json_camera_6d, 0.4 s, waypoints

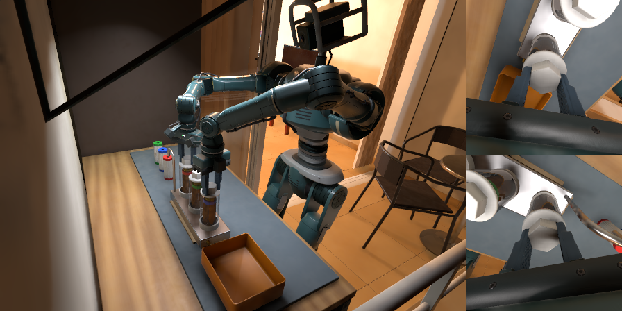R -169 17 1008, -6 89 45, -93 -22 30, 35. L -68 102 852, -6 90 43, 72 -26 64, 37. Base. Camera 671, 7 -89 -44
{"right": {"position": [-0.169, 0.017, 1.008], "rotation": [-0.363, 0.400, -0.841, -0.930, -0.216, 0.299], "gripper": 0.035}, "left": {"position": [-0.068, 0.102, 0.852], "rotation": [-0.691, -0.349, 0.633, 0.720, -0.262, 0.642], "gripper": 0.037}, "base": [0.000, 0.000, 0.000]}

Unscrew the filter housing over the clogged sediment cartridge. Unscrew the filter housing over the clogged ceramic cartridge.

{"right": {"position": [-0.170, 0.017, 1.008], "rotation": [-0.379, 0.391, -0.839, -0.924, -0.215, 0.317], "gripper": 0.049}, "left": {"position": [-0.068, 0.099, 0.856], "rotation": [-0.672, -0.363, 0.645, 0.738, -0.257, 0.624], "gripper": 0.048}, "base": [0.000, 0.000, 0.000]}
